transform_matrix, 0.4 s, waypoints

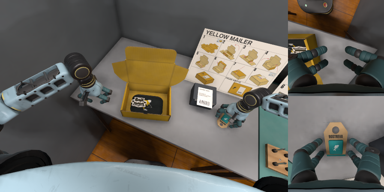R 414 -404 814, 0 0 -100, 65 76 0, 64, tips 19 -40 131, 19 40 131, -19 40 131, -19 -40 131. L 395 249 937, 0 0 -100, 3 100 0, 36, tips 19 26 110, 19 -26 110, -19 -26 111, -19 26 111. Base. Head 6 59. Camera 120 7 1468, 51 5 -86, 10 -100 0
right matrix: -0.759 0.651 0.000 0.414 0.651 0.759 -0.002 -0.404 -0.002 -0.001 -1.000 0.814; gripper: 0.064; thumb: 0.019 -0.040 0.131; index: 0.019 0.040 0.131; middle: -0.019 0.040 0.131; ring: -0.019 -0.040 0.131
left matrix: -1.000 0.028 0.000 0.395 0.028 1.000 0.004 0.249 0.000 0.004 -1.000 0.937; gripper: 0.036; thumb: 0.019 0.026 0.110; index: 0.019 -0.026 0.110; middle: -0.019 -0.026 0.111; ring: -0.019 0.026 0.111
base: 0.000 0.000 0.000
head: 0.100 1.030

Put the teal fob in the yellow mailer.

right matrix: -0.759 0.651 0.002 0.414 0.651 0.759 -0.001 -0.404 -0.002 0.001 -1.000 0.816; gripper: 0.054; thumb: 0.019 -0.036 0.131; index: 0.019 0.035 0.131; middle: -0.019 0.035 0.131; ring: -0.019 -0.035 0.131
left matrix: -1.000 0.028 -0.001 0.395 0.028 1.000 0.004 0.249 0.001 0.004 -1.000 0.936; thumb: 0.019 0.028 0.110; index: 0.019 -0.026 0.111; middle: -0.019 -0.027 0.111; ring: -0.019 0.027 0.110
head: 0.103 1.029
